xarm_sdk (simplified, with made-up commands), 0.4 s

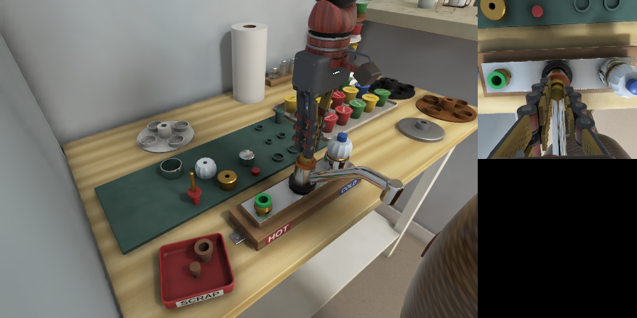R 445 81 162, 1 0 -100, -1 -100 0, 16. Camera 174 451 471, 63 -46 -62, -60 -80 -2
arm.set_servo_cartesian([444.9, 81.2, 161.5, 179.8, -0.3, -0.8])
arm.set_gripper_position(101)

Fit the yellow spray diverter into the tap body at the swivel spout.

arm.set_servo_cartesian([443.7, 81.6, 146.6, 179.9, -0.3, -0.8])
arm.set_gripper_position(39)
